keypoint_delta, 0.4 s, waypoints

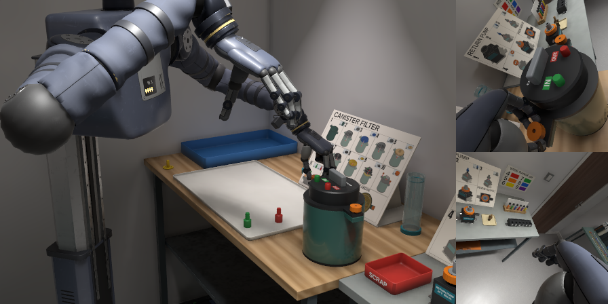R 48 217 864, 0 100 0, 95 0 -31, 96, tips 15 -12 123, 21 106 124, 4 106 125, -13 107 122, -28 104 102. L 246 542 1445, 0 100 0, -87 0 50, 22, tips 17 -27 124, 24 -65 125, 6 -63 125, -10 -41 57, -22 -41 52. Base. Camera 1578, 0 31 95, 100 1 0

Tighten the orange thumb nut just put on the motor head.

R500500500 L500500500492500505508500495t499505500i500495500m500495500r500500500l501501501 B500500500
